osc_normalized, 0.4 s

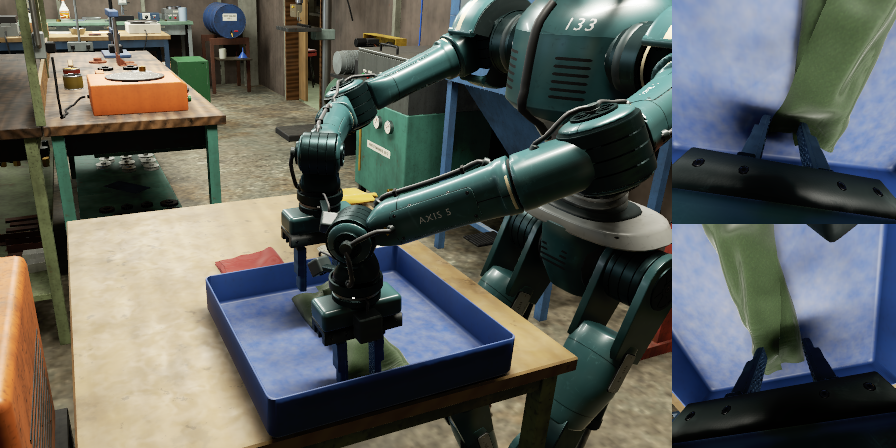R 512 -33 73, -1 -1 -100, 100 -6 -1, 50. L 538 148 18, -6 1 -100, -99 8 6, 38. Base. Camera 891 757 518, -43 -83 -37, -89 45 2

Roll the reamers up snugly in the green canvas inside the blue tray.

[0.000, 0.000, 0.000, 0.000, 0.000, 0.000, 0.09, 0.002, -0.002, -0.002, -0.002, -0.005, 0.000, 0.41, 0.000, 0.000, 0.000]
